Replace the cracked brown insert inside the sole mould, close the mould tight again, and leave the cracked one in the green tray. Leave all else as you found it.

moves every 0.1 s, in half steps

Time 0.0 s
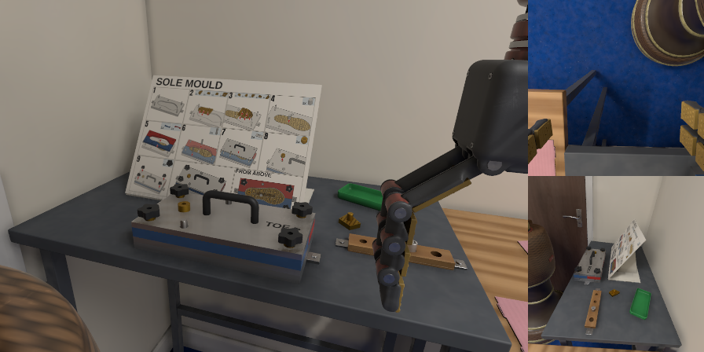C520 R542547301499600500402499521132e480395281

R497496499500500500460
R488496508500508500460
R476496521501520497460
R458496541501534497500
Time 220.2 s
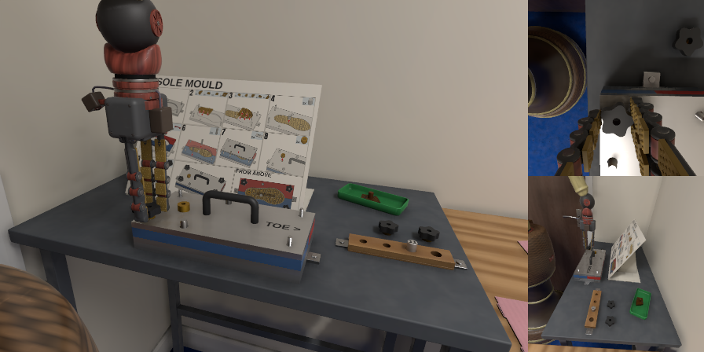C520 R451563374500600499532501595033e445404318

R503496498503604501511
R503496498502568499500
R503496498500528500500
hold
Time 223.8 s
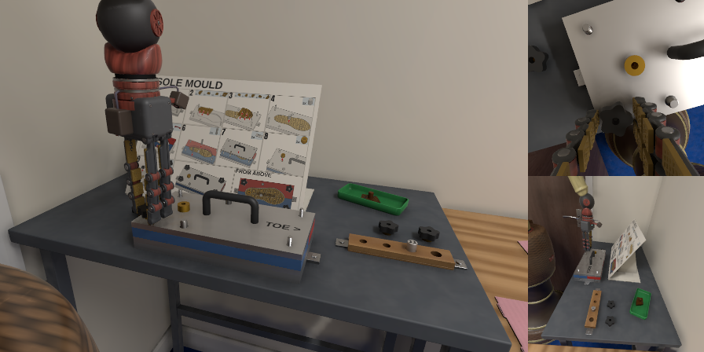C520 R452563374500600500586500449039e445404317

R502498499500500500500
hold
hold
R503498498502546499500
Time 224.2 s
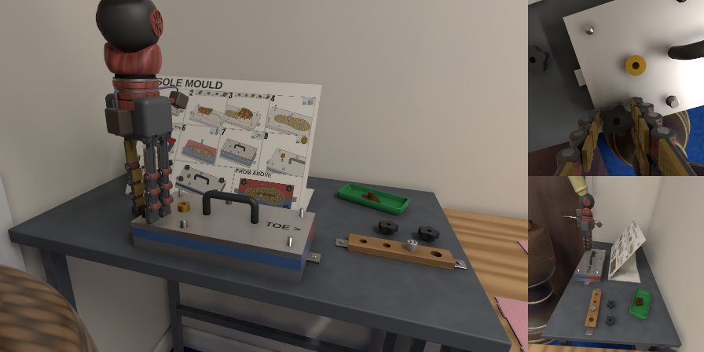C520 R451563374500600500586500449033e445404318

R503498498502592499500
R503498498500612500500
R503498498501614502500
R503498498501614502500
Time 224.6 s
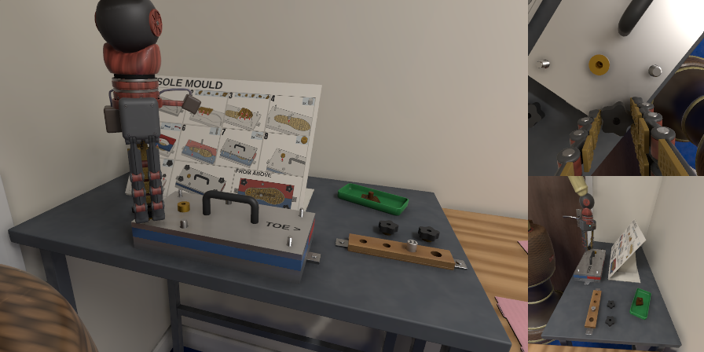C520 R451563374500600500529500404033e445404317

R503498498500612500500
R502498496500612500500
R502498496501614502500
R502498496501614502500
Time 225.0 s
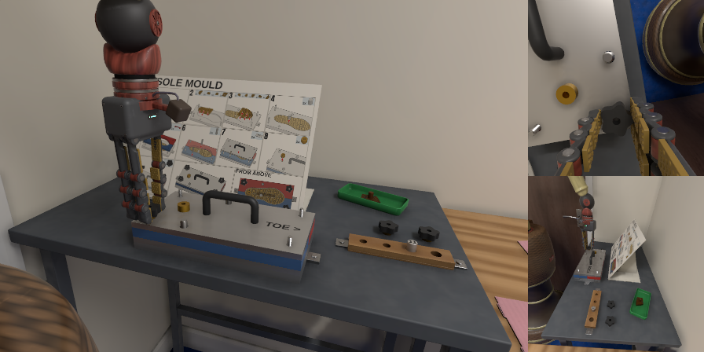C520 R452563374500600500449500414033e445404317

R502498496500614500500
R502498496500612500500
R502498496500612500500
R502498496500612500500
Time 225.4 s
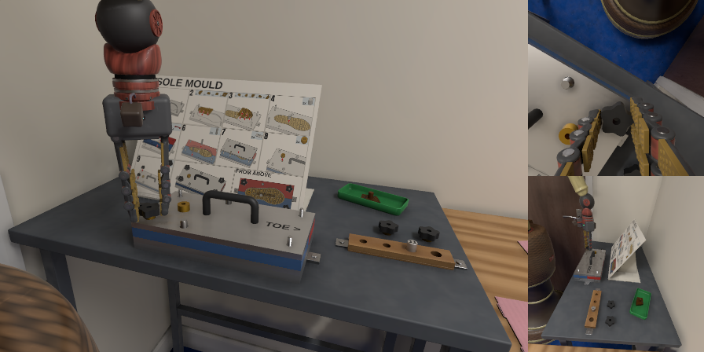C520 R452563374500600500402500480033e445404318

R502498496501612502500
R502498496501612502500
R502498496500612500500
R501498497500612500500
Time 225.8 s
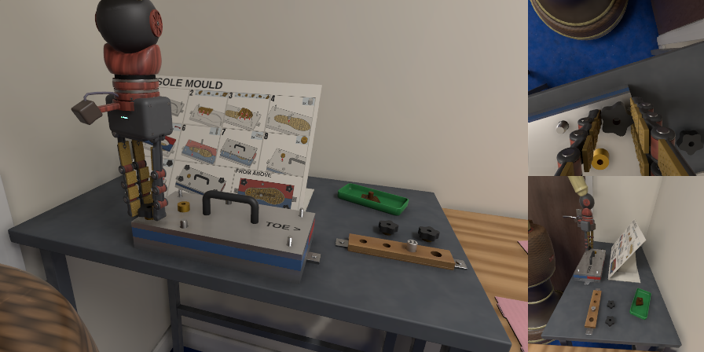C520 R452563374500600500420500560033e445404318

R501498497501612502500
R501498497501612502500
R501498497501610502500
R501498497501610502500
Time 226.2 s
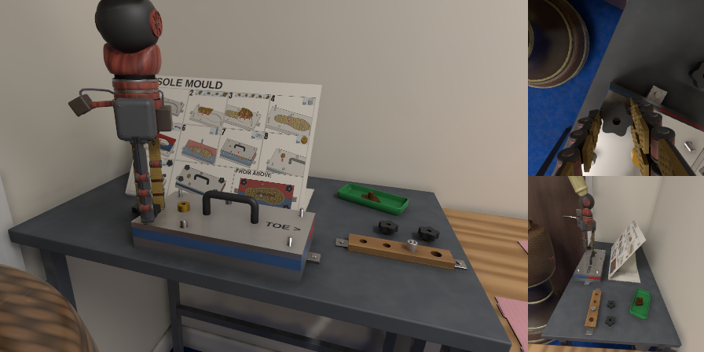C520 R452563374500600500490501600033e444404318

R501498497501612502500
R502498499501612502500
R502498499501604502511
R502498499501568502500
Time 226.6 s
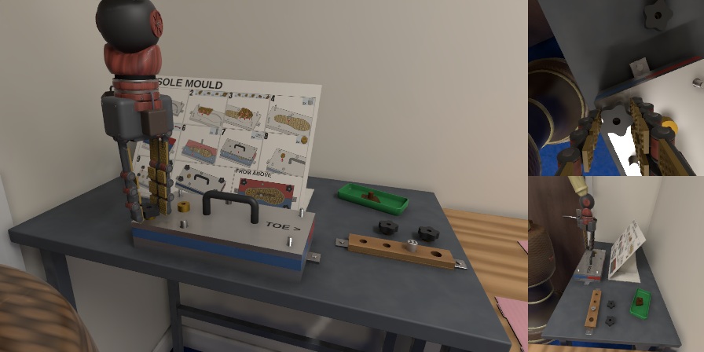C520 R452563374500600499566500576033e445404318

R502498499500530500500
hold
hold
hold
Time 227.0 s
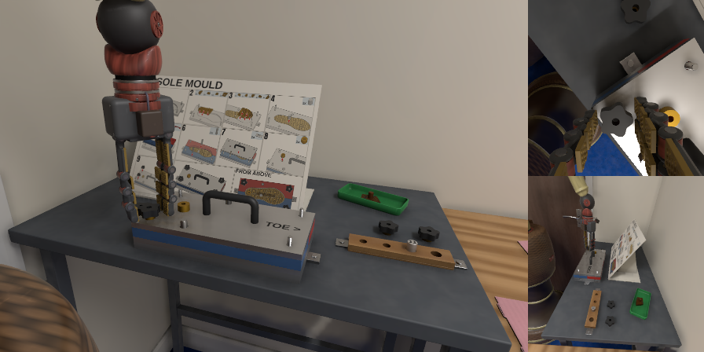C520 R452563374500600499575500566043e445405318

hold
hold
hold
R501496497500454500500
R502496496500408500500
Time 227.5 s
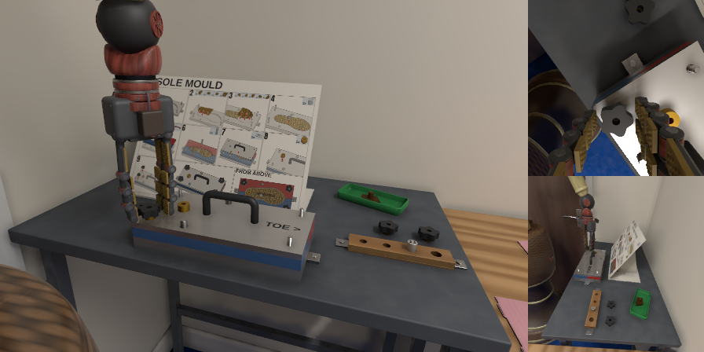C520 R452563374500600499566501575044e445405318

R503496498500388500500
R502498499500388500500
R502498499500388500500
R501498497500388500500
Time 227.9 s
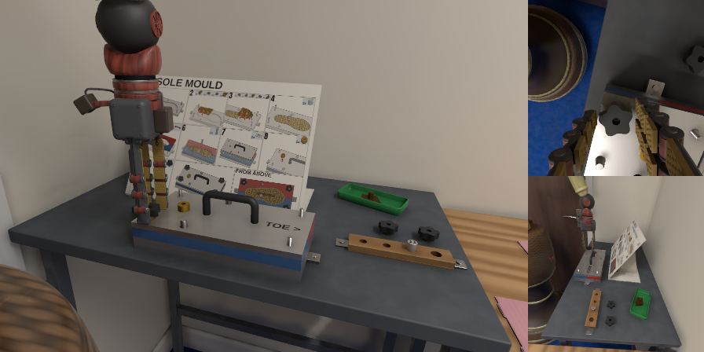C520 R452563374500600499488501599044e444405318

R502496496500388500500
R502496496500388500500
R502496499500388500500
R502498499500388500500
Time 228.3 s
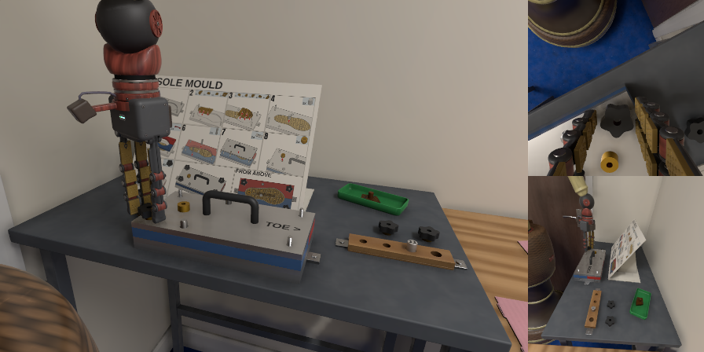C520 R452563373500600500418501558044e445404318

R502498499500388500500
R502498499500388500500
R502496499502388499500
R501496497502388499500
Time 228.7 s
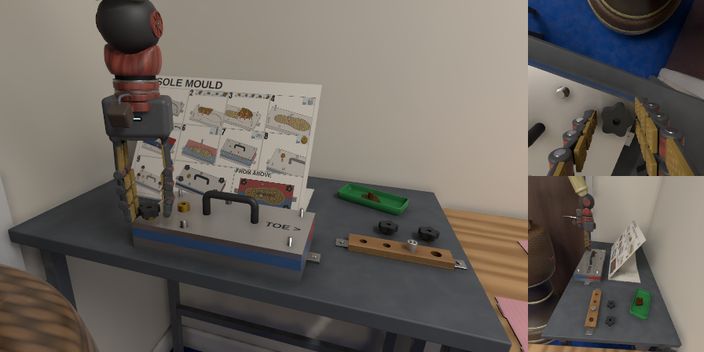C520 R452563374500600500403500478044e445404318

R501496497500388500500
R502498499500390500500
R502498499500390500500
R501498497500388500500
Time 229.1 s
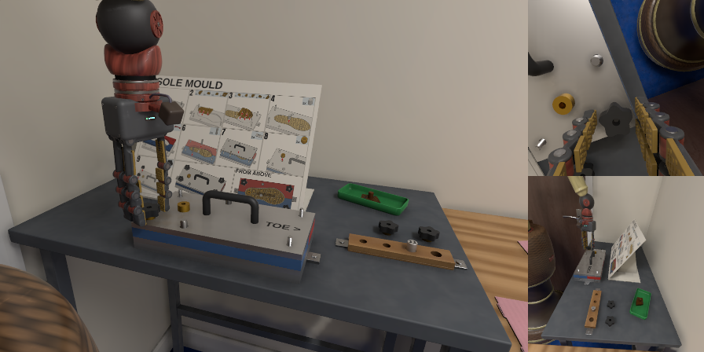C520 R452563374500600500451500413044e445404318

R502496499502388499500
R502496499502388499500
R501496497500388500500
R501498497499388498479
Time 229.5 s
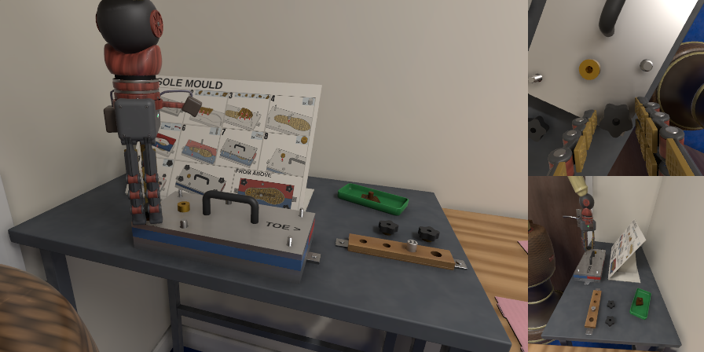C520 R452563374500600500522500402044e445404318

R502498496502388499500
R501498497500396500500
R501496497500434500500
R502496499
